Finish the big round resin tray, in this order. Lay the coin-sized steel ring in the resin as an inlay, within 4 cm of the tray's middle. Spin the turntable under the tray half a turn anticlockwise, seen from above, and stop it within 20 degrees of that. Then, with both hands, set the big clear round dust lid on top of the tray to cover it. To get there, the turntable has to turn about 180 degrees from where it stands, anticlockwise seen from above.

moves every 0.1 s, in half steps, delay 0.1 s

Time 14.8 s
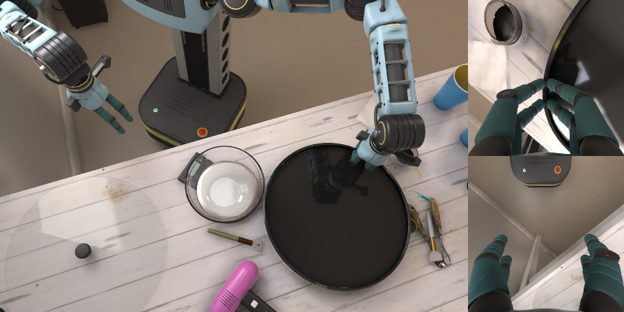C569 R424681348500600500589500455112t519434631i519566631m481566631r481434631e373651399 L588689328512597519455522414000t519508631i519492630m481491631r481508631e573623391

L401502532496428505500
L399502523496428505500
L399502510497428503500
L399502501495430502500
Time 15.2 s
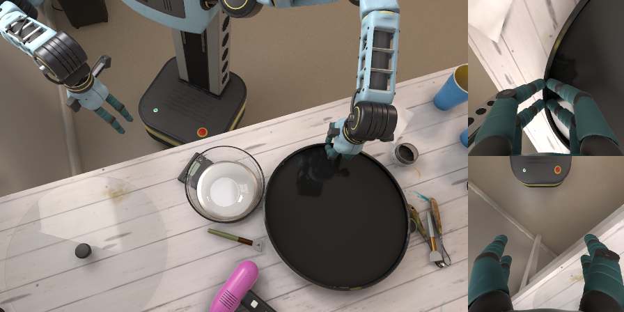C569 R424681348500600500589500455112t519434631i519566631m481566631r481434631e373651399 L570689332502598519496519402000t519508631i519492630m481492630r481509631e573618397

L399502489495430502500
L401504479495432502500
L410504471496436500500i500514494m500514493
L420504469496440500500
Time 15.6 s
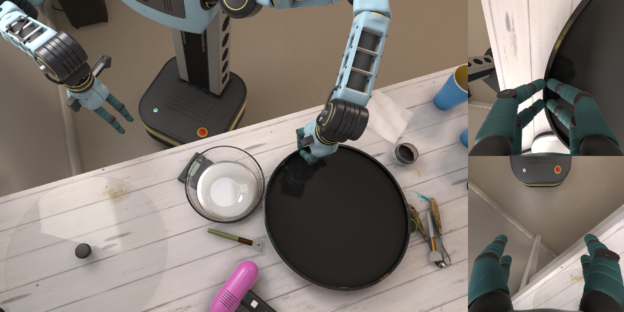C569 R425681348500600500590500455112t519434631i519566631m481566631r481434631e373651399 L553689329495599515537516409000t519508631i519492630m481492630r481509631e572617395

L435504468497450501500
L447504471497458501500
L460504476497468501500
L471504482497476501500e502524479
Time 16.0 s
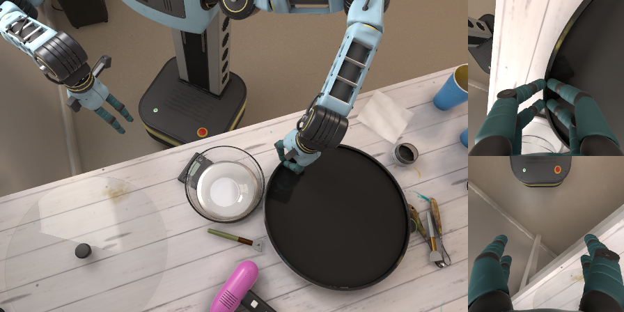C569 R425681348500600500590500455112t519434631i519566631m481566631r481434631e373651399 L542689323492599511563514424000t519509631i519493630m481492630r481509631e572620389

L482504491497486501500e503518488
L490504498
hold
hold
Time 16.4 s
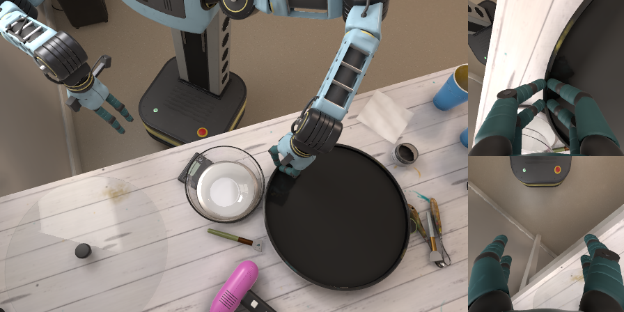C569 R425681348500600500589500455112t519434631i519566631m481566631r481434631e373651399 L539689321491599510569513429000t519509631i519493630m481492630r481509631e572623386

L496502505t500491496i500510496m500510496r500487494
L496500505t500497499i500503499m500503499r500496498
L498488506t500501500i500499500m500499500r500501500
L504474506500504500500t500503500i500497500m500497500r500503500
L520454510496516500500t500504500i500494500m500494500r500504500
L541442516494530500500t500507500i500492501m500492501r500507500
L572446526490552498500i500493501
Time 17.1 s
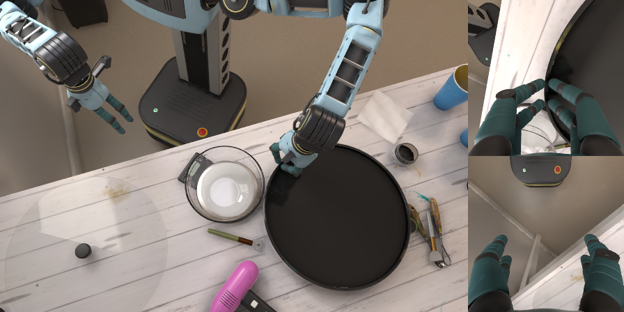C569 R424681348500600500589500455112t519434631i519566631m481566631r481434631e373651400 L540685321491599510567513427005t519512631i519490630m481489630r481512631e572621388

L596456533488570497500i500495501
L612476537488580497500
L614496538489582496500
L604518536490576494500i500499500m500499500
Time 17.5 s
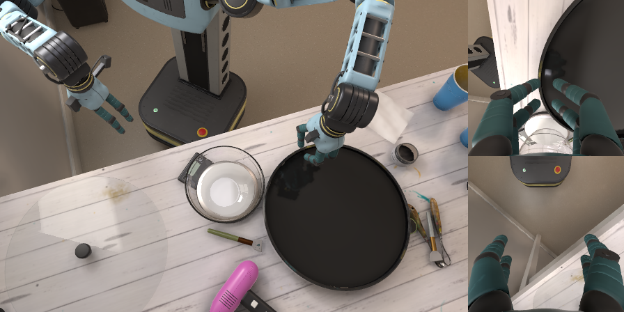C569 R425681348500600500590500455112t519434631i519566631m481566631r481434631e373651399 L556677326494600505534507406018t519518632i519484631m481484631r481517631e573617399

L589532530492566493500
L568544524494548493500
L547548516496534494500
L528544511498520495500
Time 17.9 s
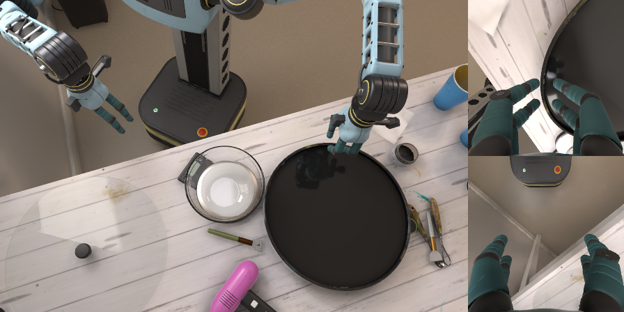C569 R425681348500600500590500455112t519434631i519566631m481566631r481434631e373651399 L573682332498600501492501400019t519518632i519483631m481483631r481518631e574618407

L512536507
L505522504
hold
hold
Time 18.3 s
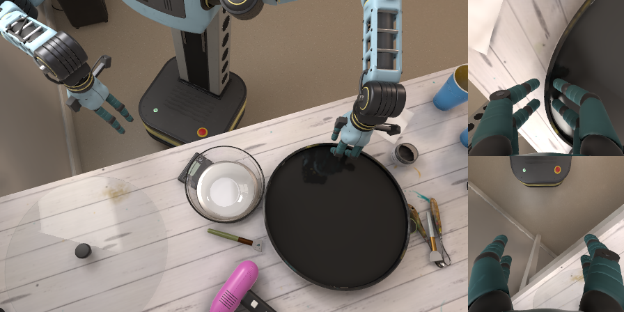C569 R425681348500600500590500455112t519434631i519566631m481566631r481434631e373651399 L577689333500600500484500401019t519518632i519483631m481483631r481518631e574619408

hold
hold
hold
hold
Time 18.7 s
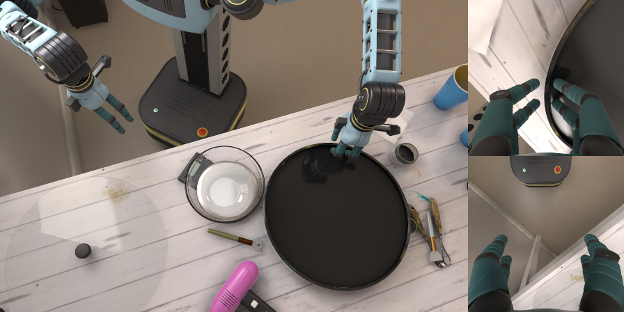C569 R425681348500600500590500455112t519434631i519566631m481566631r481434631e373651399 L577690333500600500484500401019t519518632i519483631m481483631r481518631e574619408

L500498500
hold
hold
hold
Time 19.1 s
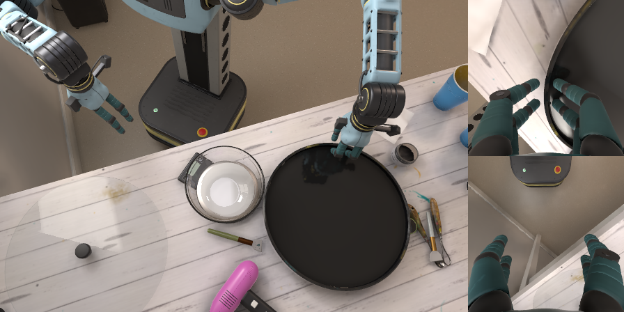C569 R425681348500600500590500455112t519434631i519566631m481566631r481434631e373651399 L577690332500600500484500401019t519518632i519483631m481483631r481518631e574619408

L497498503t500494500i500505500m500505500r500494500
hold
L497498503t500494500m500505500r500494500
L495498502t500494500i500505500m500505500r500494500
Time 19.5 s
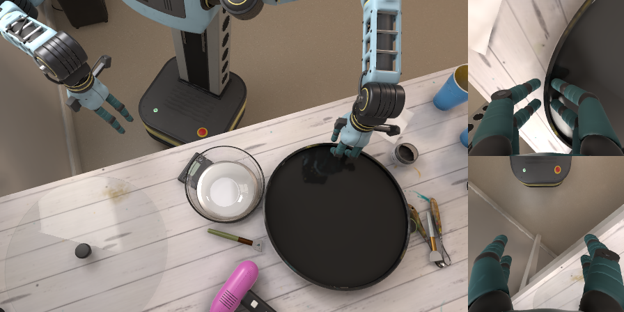C569 R425681348500600500590500455112t519434631i519566631m481566631r481434631e373651399 L577690332500600500484500401012t519514632i519486631m481486631r481514631e574619408

L488500504500496500500t500494500i500505500m500505500r500494500e502506501
L478500506500488500500t500499499i500505500m500505500r500494499
L463500507500478500500i500505500m500505500r500500499
L448500506500466500500t500495498i500504498m500504498r500494497
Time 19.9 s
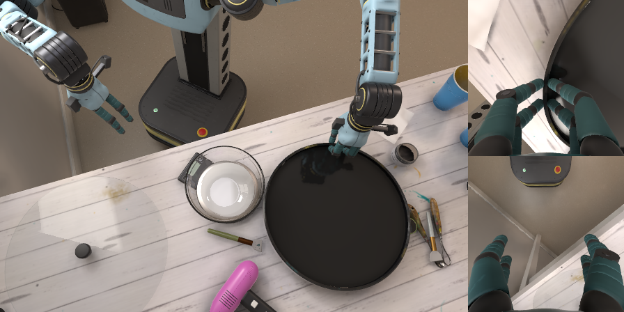C569 R425681348500600500589500455112t519434631i519566631m481566631r481434631e373651399 L575690332501600500487500401004t519510632i519490631m481490632r481510632e574619408

L431500501499456502500t500489497i500508496m500509496r500488495
L418500496499446502500t500486495i500514493m500514493r500481492
L411498487499440502500i500515492m500516491r500482491
L409498480500438500500i500516492r500483492
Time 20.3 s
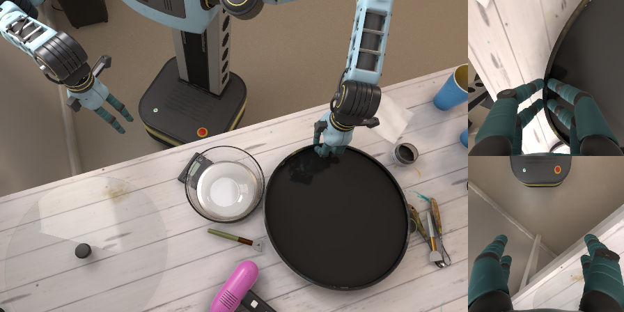C569 R425681348500600500590500455112t519434631i519566631m481566631r481434631e373651399 L564690332500600500512500401001t519508631i519491631m481491631r481509631e573617407

L413498470499438502500
L419498466499440502500r500484492e501522438
L429498462501444503500
L438498461501450503500
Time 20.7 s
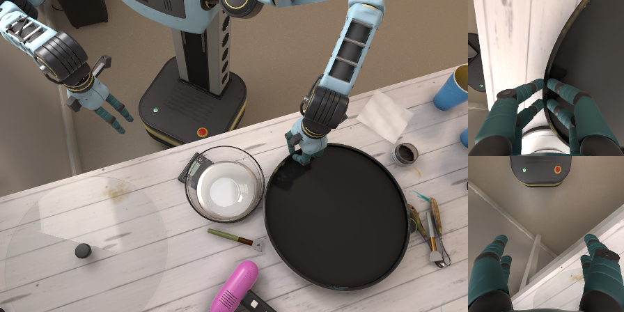C569 R425681348500600500590500455112t519434631i519566631m481566631r481434631e373651399 L548690327501600500549500413001t519508631i519491631m481491631r481508631e573618398

L449498465499458502500
L460498469499464502500
L471498476499472502500
L479498483499480502500
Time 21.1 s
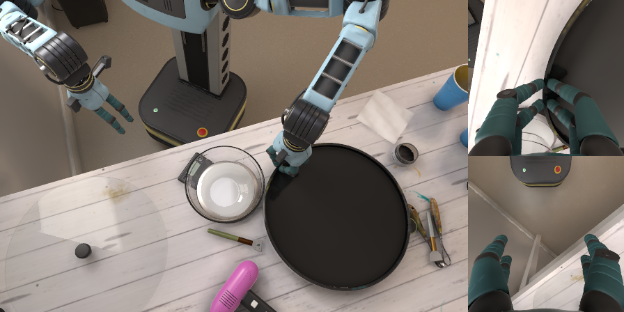C569 R425681348500600500590500455112t519434631i519566631m481566631r481434631e373651399 L538690320500600501571500430001t518508631i519491631m481491631r481508631e573623388

L487498490
hold
hold
hold
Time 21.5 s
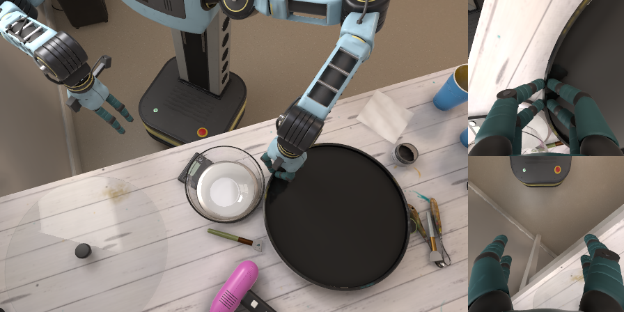C569 R425681348500600500590500455112t519434631i519566631m481566631r481434631e373651399 L536690317500600501577501436001t518508631i519491631m481491631r481508631e572626384

hold
Le504518500
Le509538499
Le510548497
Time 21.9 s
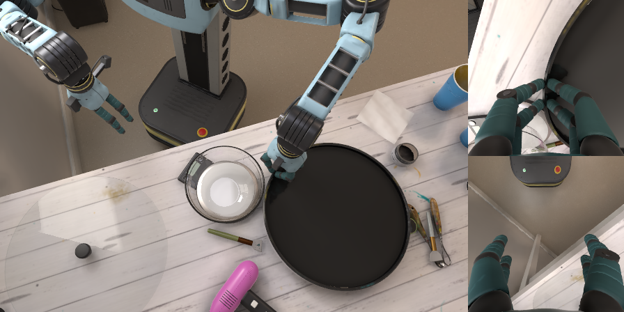C569 R425681348500600500589500455112t519434631i519566631m481566631r481434631e373651399 L536690317500600501577501437001t518508631i519491631m481491631r481508631e572627384

L499498504500500500500e508546497
Le506542496
Le504538495
Le503534497
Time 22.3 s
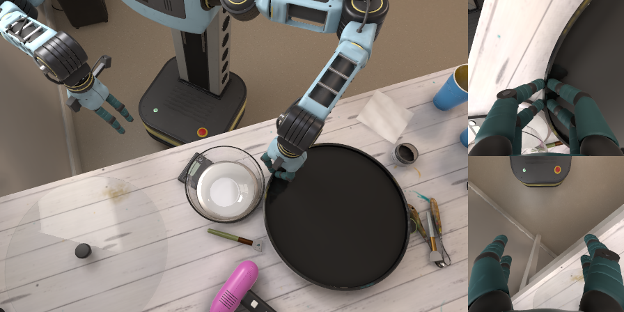C569 R425681348500600500589500455112t519434631i519566631m481566631r481434631e373651400 L536690317500600501577501437001t518508631i519491631m481491631r481508631e574635384

Le503532497
Rt500503500i500497500m500497500r500503500 Lt500490496i500514493m500514493r500487494
R494498500496494499500t500512500i500488500m500488500r500512500e493490502 Lt500496499i500506498m500506498r500494498e501516496
R487498495492486499500e482480508 L499496504t500501500i500499500m500499500r500501500
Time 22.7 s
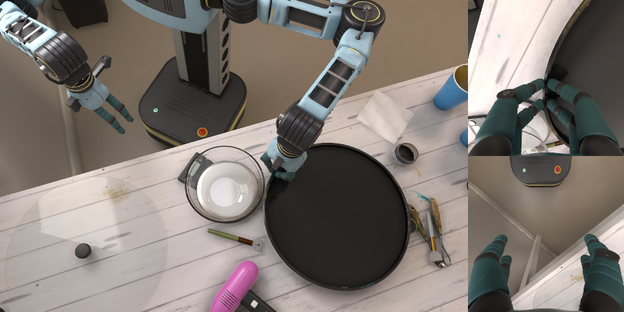C569 R425681348500600500590500455112t519435631i519565631m481565631r481435631e373651400 L536690317500600501577501437001t518508631i519491631m481491631r481508631e574640383

R480500492486476499500t500511500i500489500m500489500r500511500e472472512 L499484504498502499500t500503500i500497500m500497500r500503500
R477502489481468499500t500511499i500490499m500490499r500510499e465474518 L500468506497506501500t500504500i500495500m500495500r500504500
R473508487475460499500t500511500i500489500m500489500r500511500e461488523 L499442513494518500500t500514499i500485500m500485500r500514499
R469510486472454500500t500511500i500489500m500489500r500511500 L499418519491532501500t500520499i500481500m500482500r500520499
